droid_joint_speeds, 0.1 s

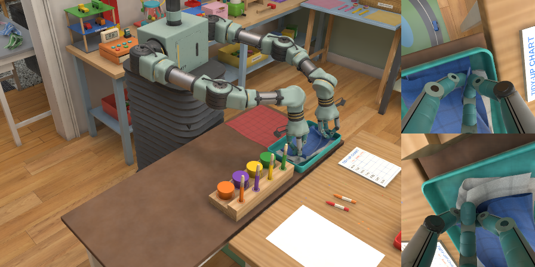R joints 83 0 -88 47 -138 94 77, 669 -16 42, 26 -3 -97, -53 83 -17, 6, tips 0 -3 144, -1 8 142, 20 -11 131. L joints 86 14 -97 44 -122 87 15, 703 176 38, 22 8 -97, 96 14 23, 0, tips 0 7 147, 7 -5 149, -7 -1 148. Torso joints 260. Base. Camera 1139 -1188 1009, -52 62 -59, 77 63 -1

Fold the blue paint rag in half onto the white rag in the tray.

[0.00, -0.03, 0.01, -0.11, 0.02, -0.03, -0.07, 1.00, 0.000, 0.000, 0.000, 0.000, 0.000, 0.000, 0.000, 0.000, 0.000, -0.01, 0.03, 0.06, -0.01, 0.07, -0.02, -0.06, 0.91, 0.000, 0.000, 0.000, 0.000, 0.000, 0.000, 0.000, 0.000, 0.000, 0.000, 0.000, 0.000, 0.00]
